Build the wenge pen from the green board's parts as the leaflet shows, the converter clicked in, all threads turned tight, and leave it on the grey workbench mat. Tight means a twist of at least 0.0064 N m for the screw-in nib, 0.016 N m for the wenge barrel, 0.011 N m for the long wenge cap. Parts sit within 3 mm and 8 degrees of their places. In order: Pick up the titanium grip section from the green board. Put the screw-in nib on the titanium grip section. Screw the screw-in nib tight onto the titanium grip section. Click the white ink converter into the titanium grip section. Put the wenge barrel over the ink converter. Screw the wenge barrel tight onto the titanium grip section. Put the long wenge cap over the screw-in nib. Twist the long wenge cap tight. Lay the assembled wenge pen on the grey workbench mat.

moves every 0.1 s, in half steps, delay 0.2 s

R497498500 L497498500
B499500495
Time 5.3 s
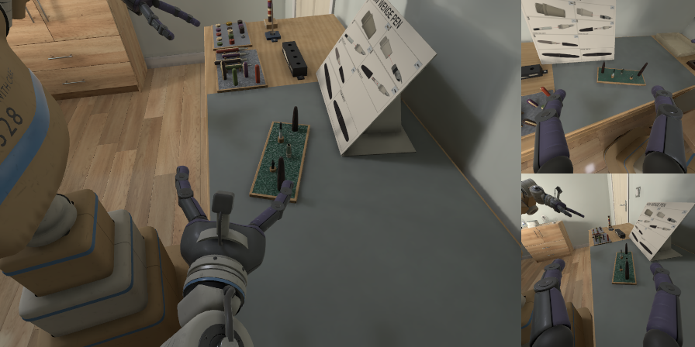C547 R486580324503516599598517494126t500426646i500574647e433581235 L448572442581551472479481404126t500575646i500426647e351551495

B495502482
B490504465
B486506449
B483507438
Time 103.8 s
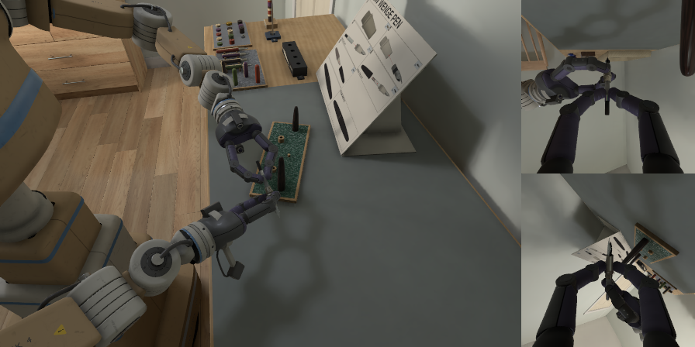C547 R498612343569520569437564545006t500490645i500513646e413581254 L495604351544523413590498544000t500508644i500491646e425574452

Rt500522488i500472486
hold
hold
Lt500487494i500522489
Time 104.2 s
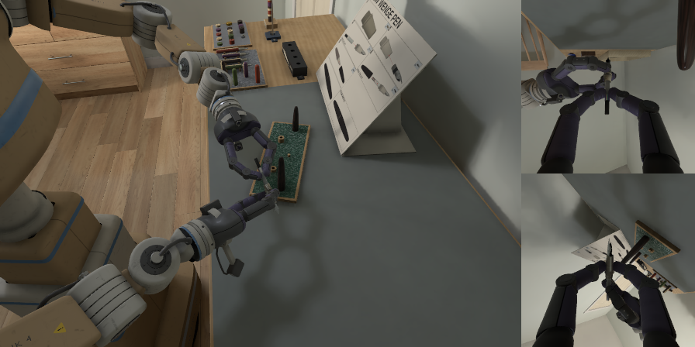C547 R497611343569520569437564545006t500490645i500513646e413581254 L494604351543524413590498544000t500508644i500491646e425574452

L497494503t500499500i500501500
Lt500502500i500498500
L497494503t500504499i500496499
L492492512t500510499i500490499
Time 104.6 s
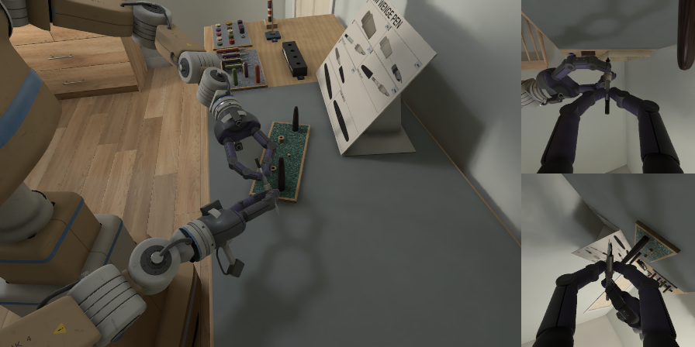C547 R498611343569520569437564545006t500490645i500513646e413581254 L494604352543524413590498544003t500509646i500489647e425574453

L485492522t500516501i500484500
L478488542t500513501i500488501
L474486558501498501500t500507501i500494501
Rt500520489i500471484 L485488576506490511500
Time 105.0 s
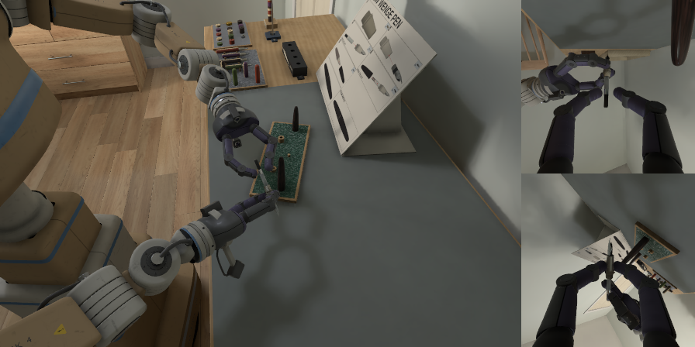C547 R498612343569520569437564545006t500491645i500514646e413581254 L493603355544523413590498544028t500522645i500478646e423573458

L502494583514480523500e484458550
L518498593520470532500e493444540
L527502595524464533500
L533502598524460533500
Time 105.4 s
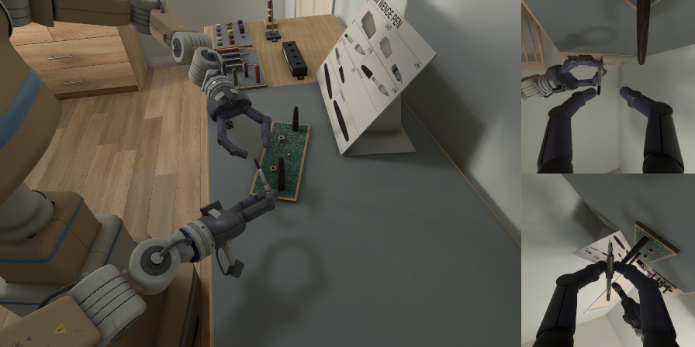C547 R497612343569520569437564545006t500491645i500514646e413581253 L492602371549534420585504553035t500526646i500475647e419565469

L533504598524458533500
L533504598523456532500
L533504598524454530500
L533504595522454526500
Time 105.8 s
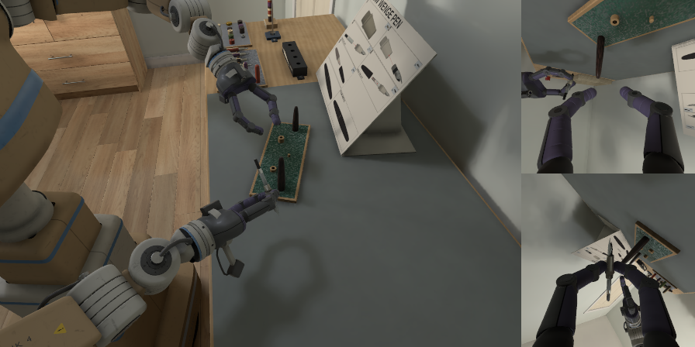C547 R498611343569520569437564545006t500491645i500514646e413581253 L499604392558558443564511576035t500526646i500475647e419556472

L533504595524452524500
L531504588522454520500
L528504577519458518500
L518504554515468511500
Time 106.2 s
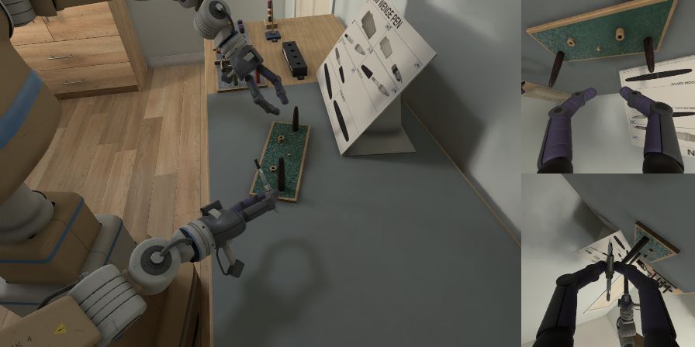C547 R498612343569520569437564545006t500491645i500514646e413581253 L506605413560575473534507594035t500526646i500475647e423549467

L510500534510480507500
L503500514507490504500
L500498503
hold
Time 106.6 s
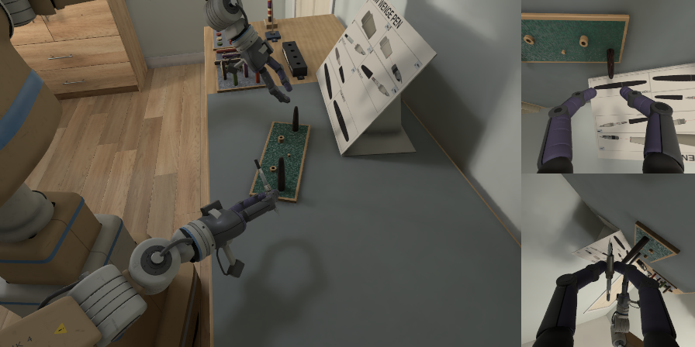C547 R498612343569520569437564545006t500491645i500514646e413581253 L510607424558581491514501599035t500526646i500475647e426547462

hold
hold
Rt500520490i500470484
hold
hold
